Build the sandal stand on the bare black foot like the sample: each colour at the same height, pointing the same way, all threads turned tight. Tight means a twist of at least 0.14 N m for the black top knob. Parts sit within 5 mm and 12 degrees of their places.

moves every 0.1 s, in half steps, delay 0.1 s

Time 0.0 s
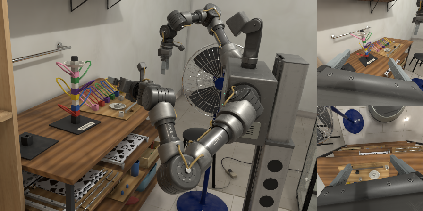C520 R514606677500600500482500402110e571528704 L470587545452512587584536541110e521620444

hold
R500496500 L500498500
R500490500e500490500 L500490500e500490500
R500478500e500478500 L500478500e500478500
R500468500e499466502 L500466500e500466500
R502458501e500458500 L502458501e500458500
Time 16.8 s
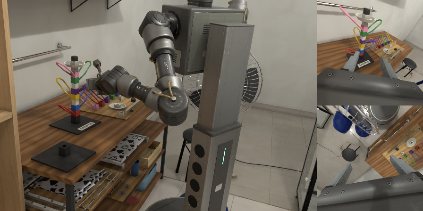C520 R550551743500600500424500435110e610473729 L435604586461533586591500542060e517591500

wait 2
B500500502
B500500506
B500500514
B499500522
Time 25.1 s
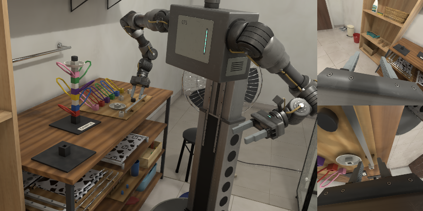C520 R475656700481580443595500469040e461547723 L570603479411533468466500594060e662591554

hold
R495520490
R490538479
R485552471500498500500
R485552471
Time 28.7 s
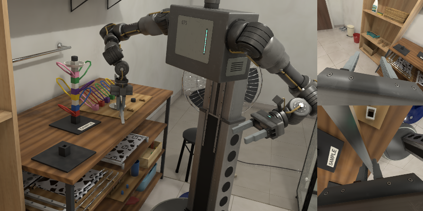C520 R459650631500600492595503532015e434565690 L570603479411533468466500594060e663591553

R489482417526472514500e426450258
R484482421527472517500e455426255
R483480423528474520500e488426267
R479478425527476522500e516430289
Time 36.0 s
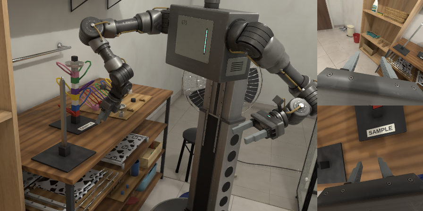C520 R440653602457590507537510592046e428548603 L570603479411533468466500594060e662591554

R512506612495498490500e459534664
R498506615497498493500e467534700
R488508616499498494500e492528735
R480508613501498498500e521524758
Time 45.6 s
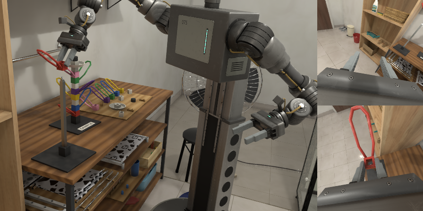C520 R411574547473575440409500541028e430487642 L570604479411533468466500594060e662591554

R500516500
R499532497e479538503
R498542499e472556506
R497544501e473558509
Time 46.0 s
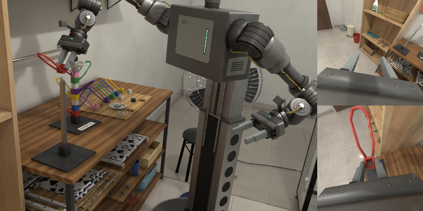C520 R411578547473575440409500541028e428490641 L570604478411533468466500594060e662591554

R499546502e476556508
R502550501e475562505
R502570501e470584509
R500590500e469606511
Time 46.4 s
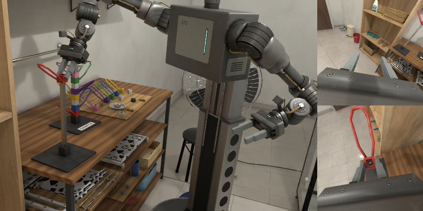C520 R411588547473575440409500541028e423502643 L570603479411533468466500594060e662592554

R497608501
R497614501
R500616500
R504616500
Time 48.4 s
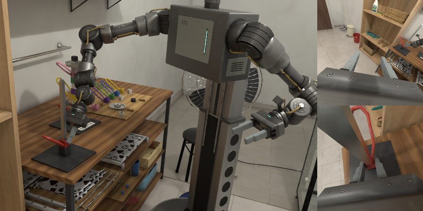C520 R411656547473575439409500541029e421561636 L570603479411533468466500594060e662592554

R500500500
hold
hold
R505488510500502500518
R513466527
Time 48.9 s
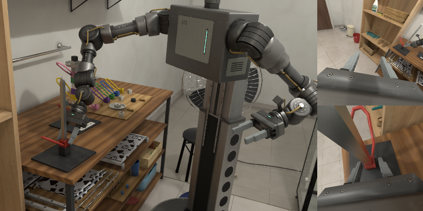C520 R411656547473575439409500541053e421561636 L570603479411533468466500594060e662592554

R525446549503504499500
R542438565508508495500
R554440575513514494500e488442545
R563444580517520492500e490440527
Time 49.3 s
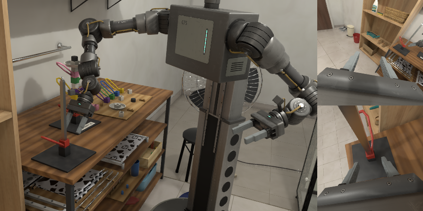C520 R417645558472577443411500545064e419554645 L570603479411533468466500594060e662592554

R569454585519524489500e493444507
R570464587520526487500
R570472595521528485500e495466485
R567478600520530484500e501470477
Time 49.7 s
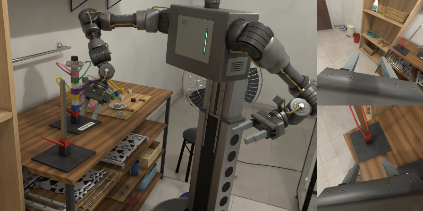C520 R431636575470586458419500559064e417543648 L570604478411533468466500594060e662592554

R561484605520530484500e496470476
R553490607517528485500e498486499
R545498612515526484500e502500527
R539506617514526485500e504506553 Le504496498
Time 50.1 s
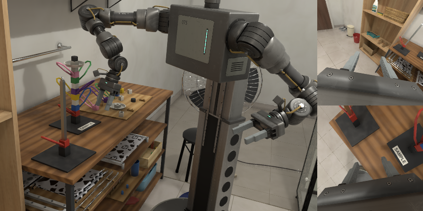C520 R443633596473593474432501573064e417538647 L570604478411533468466500594060e662592554

R528512620511524486500e511506583
R518516621510522488500e520510617
R511526621508522488500e537520650
R504524616506520490500e557524667
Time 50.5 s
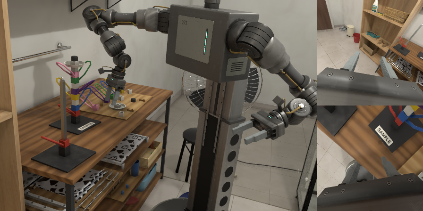C520 R448636620479597485445501584064e419540664 L570604478411533468466500594060e663591554

R496524618506520490500e581520678
R488524618508520488500e594508665
R482524617508520488500e594490636
R477524614509522487500
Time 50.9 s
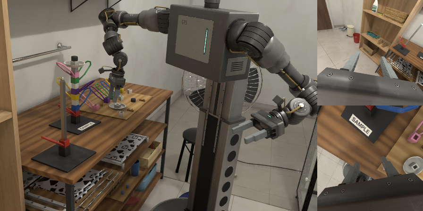C520 R447641644485599492458501591064e434544698 L570603479411533468466500594060e663591553

R472520610507522485500
R467520612508522484500
R467518612508522484500
R465516611510524485500
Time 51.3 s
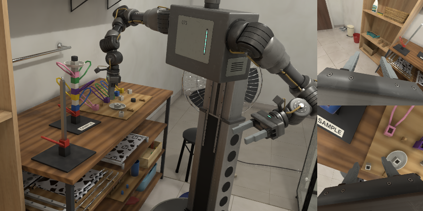C520 R441645667495600499472500596064e451540717 L570603479411533468466500594060e663591553

R465514611507524485500
R462514608506524487500
R464512608506522487500
R469510608503522488500
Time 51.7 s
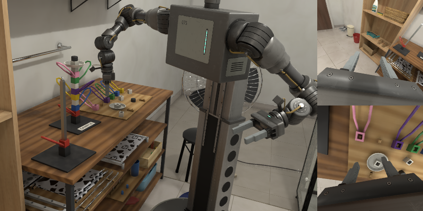C520 R434648690505600503489497599064e459538723 L570603479411533468466500594060e663591553

R471508612502522489500
R473506613500522493500
R476506613500520496500
R480504613499520497500e503506499
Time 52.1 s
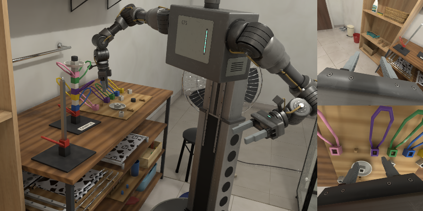C520 R428650713513599502504498600064e460538724 L570603479411533468466500594060e663591553

R482502614498520499500
R482498614499520502500
R485498613499520502500
R487496610499520502500
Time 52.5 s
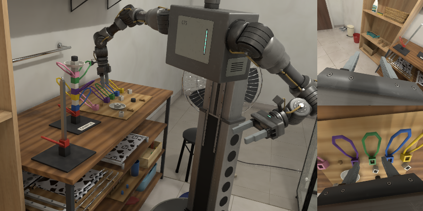C520 R424650736514599499518499598064e460539723 L570603479411533468466500594060e663591553

R488494597499518502500
R490494575501514503500
R496496547501508503500
R499498523
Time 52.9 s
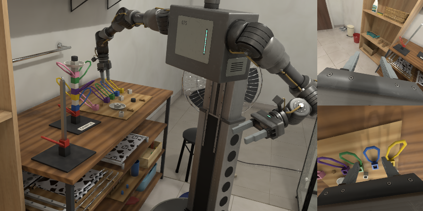C520 R422649754513599496529500596064e454542719 L570603479411533468466500594060e663591553

hold
hold
hold
R502520497
R506538494
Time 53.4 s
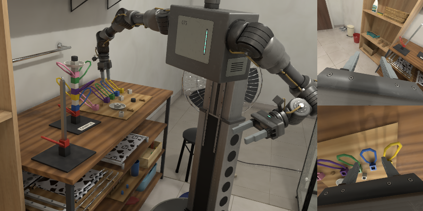C520 R422649755512599496530500595064e454543719 L570603479411533468466500594060e663591553

R509550494499500497500
R508550495
R505542496
R504528498
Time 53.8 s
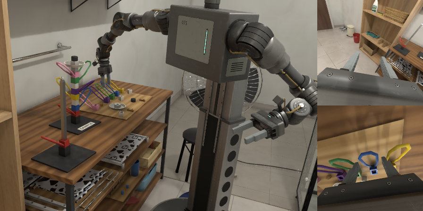C520 R423658754513599496530500595064e451548716 L570603479411533468466500594060e663591553

R503514499
hold
hold
hold
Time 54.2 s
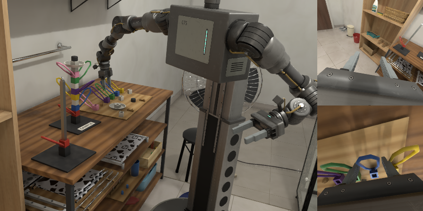C520 R424662754513599496530500595064e451551715 L570603479411533468466500594060e663591553

R500500500500500500460
R500500500500500500460
R500500500500500500460
R500498500500500500460
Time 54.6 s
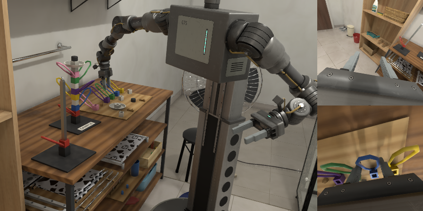C520 R424662754513599496530500595049e451551715 L570603479411533468466500594060e663591553

R500498500500500500490
R500500500500500500490
R500500500500500500490
hold
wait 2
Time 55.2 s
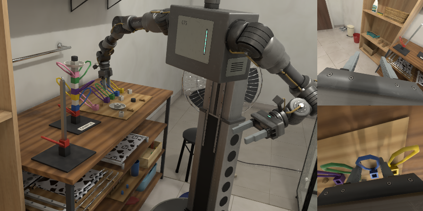C520 R424662754513599496530500595048e451551715 L570603479411533468466500594060e663591553

hold
R498470499
R500442496502502501500
R506436468508504503500
R518446438514506500500e557438548
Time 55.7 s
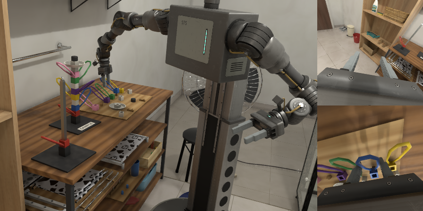C520 R423655754512599497531499595048e452546717 L570603479411533468466500594060e663591553

R524458411518506497500e557450541
R523466401522508500500
R520476394522510502500
R521478392522512502500
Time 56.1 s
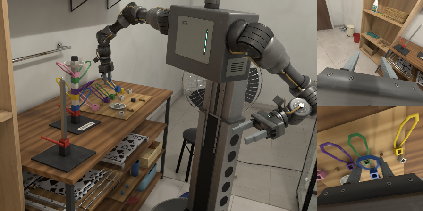C520 R428647736511599510536487592048e463535726 L570603479411533468466500594060e663591553

R524482392522514502500
R524484392521514504500
R525486390520516506500
R527486391517518506500
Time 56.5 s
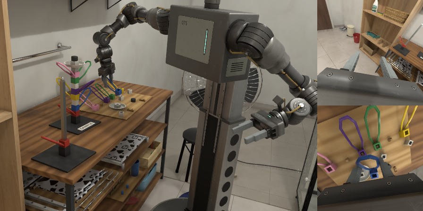C520 R433643714510596524545474585048e462535725 L570603479411533468466500594060e663591553

R528486390516520508500
R528486392515520510500
R525488405512520510500e432528440
R523490420508520510500e434512436
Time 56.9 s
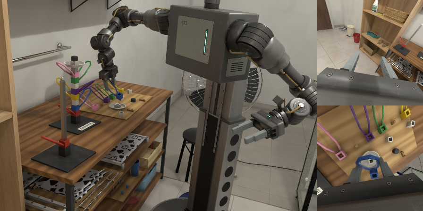C520 R438640692507594534557468576048e450540716 L570603479411533468466500594060e663591553

R519490429507518512500e432494428
R520488425506520516500e425488409
R526484407506524520500e414486379
R528478397505526525500e409484345
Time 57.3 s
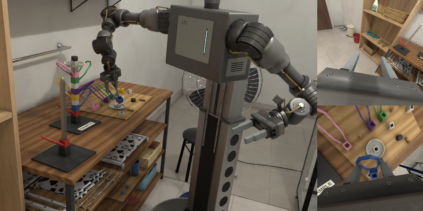C520 R442638676502593538570472565048e436541701 L570603479411533468466500594060e663591553

R527474394504528527500e418478317
R522470398503528528500e434468299
R519464396501528529500e457450281
R513456397500528526500e484440295
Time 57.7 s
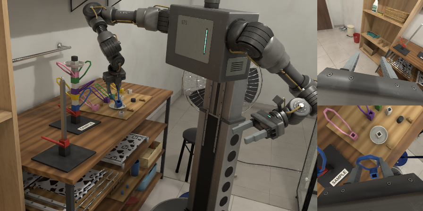C520 R447632655491591541585486551048e419536666 L570603479411533468466500594060e663591553

R507446396498528522500e506428335
R500440396495528518500e520408373
R493438403491526513500e529406417
R485434408489524510500e528406461
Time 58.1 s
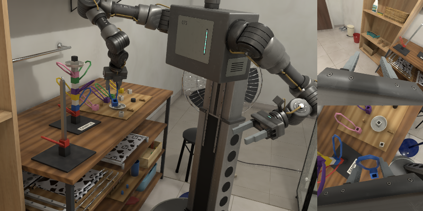C520 R448621634485590542594500533048e419522630 L570604478411533468466500594060e663591553

R482432410486524507500
R476426411484524506500
R473424416483524504500
R471422420482522503500
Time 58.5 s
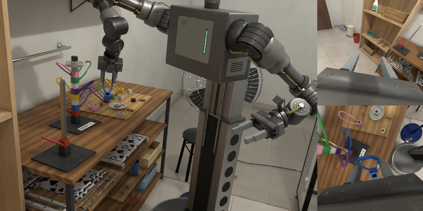C520 R444607616487593535598508516048e425503625 L570603479411533468466500594060e663591553

R468420423480524502500
R466418426477524502500e523442538
R463414429476524501500e524448537
R460416429476524501500e521456535
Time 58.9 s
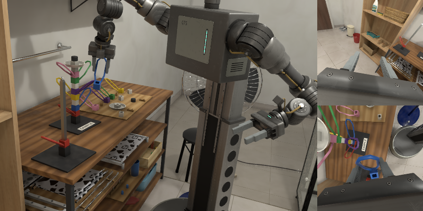C520 R438590600491597523599510498048e429490632 L570603479411533468466500594060e663591553

R456416427474526500500e518466528
R454422423474526500500e515474517
R453428418475526498500e512482503
R452446412478526498500e506494483
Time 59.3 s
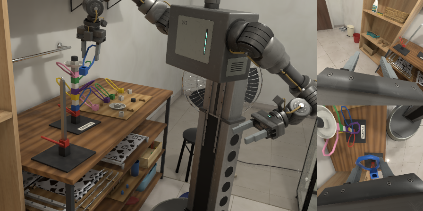C520 R429573585494600507597508479048e433483638 L570603479411533468466500594060e663591553

R450462407479526499500e502504463
R458484414483522496500e497512456
R470500431488518497500
R482506458494510498500
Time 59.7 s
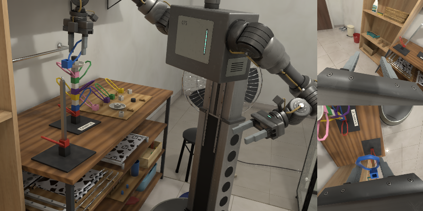C520 R420566567497600495592501462048e434483631 L570603478411533468466500594060e663591553

R492504483
hold
hold
hold
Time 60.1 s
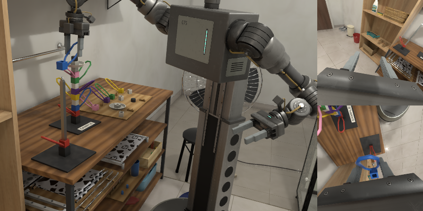C520 R418567563497600493591500459048e434484628 L570603479411533468466500594060e663591553

R501516498
R501532498501500498500
R501540498
R500538500
